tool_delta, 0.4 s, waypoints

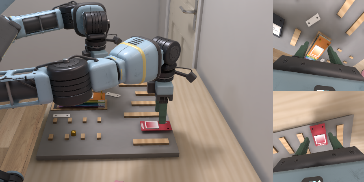R 89 541 954, 0 100 0, 8 0 -100, 65. L -122 509 1112, 1 100 -1, 39 -1 -92, 65. Base. Camera 1410, 1 44 90, 100 -3 0

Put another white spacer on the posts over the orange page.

R500500499 L545477516501500432500
